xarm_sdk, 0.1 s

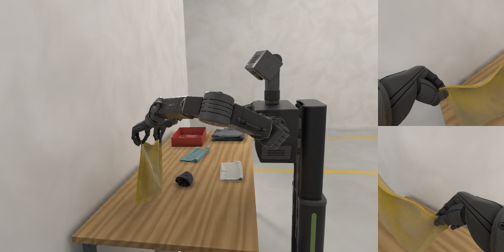R 600 -53 305, 9 44 -89, 99 6 13, 0, tips 11 33 106, 16 45 106, 3 43 108, -11 39 102, -23 40 92. L 600 174 364, 17 -20 -97, -98 8 -19, 0, tips 16 -35 103, 17 -50 106, 3 -47 104, -10 -43 102, -23 -44 92. Base. Camera 182 1235 676, 19 -96 -22, -98 -18 -6
right.set_servo_cartesian([599.6, -52.7, 305.2, 171.7, -25.3, 97.0])
right.set_gripper_position(0)
right.move_thumb(11.0, 32.7, 106.0)
right.move_index(15.7, 44.6, 106.1)
right.move_middle(3.0, 42.9, 107.8)
right.move_ring(-10.6, 38.6, 102.4)
right.move_little(-22.8, 39.6, 92.1)
left.set_servo_cartesian([600.3, 174.2, 363.8, -169.1, -10.2, -96.9])
left.set_gripper_position(3)
left.move_thumb(16.4, -35.5, 102.7)
left.move_index(17.0, -50.0, 105.6)
left.move_middle(3.1, -46.6, 104.0)
left.move_ring(-10.1, -43.2, 102.1)
left.move_little(-23.2, -44.4, 92.0)
base.move(0.0, 0.0, 0.0)

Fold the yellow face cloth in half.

right.set_servo_cartesian([604.4, -56.0, 324.5, 170.5, -16.9, 99.1])
right.move_thumb(14.5, 56.3, 98.0)
right.move_index(16.4, 32.2, 101.5)
right.move_middle(4.0, 33.5, 102.8)
right.move_ring(-10.6, 38.5, 102.4)
right.move_little(-22.7, 40.4, 92.1)
left.set_servo_cartesian([603.6, 177.6, 347.5, -169.7, -13.8, -98.5])
left.set_gripper_position(0)
left.move_thumb(14.2, -45.0, 98.7)
left.move_index(16.8, -41.5, 102.2)
left.move_middle(3.2, -44.9, 103.2)
left.move_little(-23.3, -44.3, 92.0)
base.move(-0.1, -0.2, 0.0)
